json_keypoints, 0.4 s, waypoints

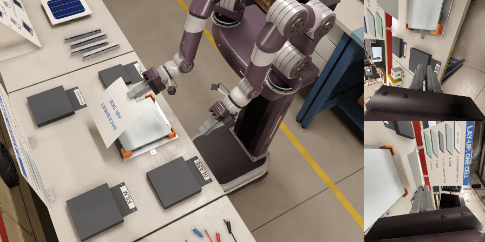R 562 -29 182, 94 -1 -34, 34 0 94, 2. L 386 201 145, 69 -1 -72, -72 0 -69, 12. Base. Camera 821 719 1189, -30 -47 -83, -88 48 5
{"right": {"points": [449.8, -27.8, 222.8, 558.8, -28.5, 171.4, 566.2, -28.6, 191.8]}, "left": {"points": [302.9, 202.1, 231.2, 374.8, 200.8, 133.9, 397.6, 200.7, 155.9]}, "base": [0.0, 0.0, 0.000]}

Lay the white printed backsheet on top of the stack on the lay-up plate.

{"right": {"points": [420.4, -1.0, 220.7, 529.7, -1.2, 170.1, 536.6, -1.3, 188.9]}, "left": {"points": [297.6, 240.4, 244.3, 366.4, 240.7, 144.7, 389.9, 240.6, 166.0]}, "base": [0.0, 0.2, 0.000]}
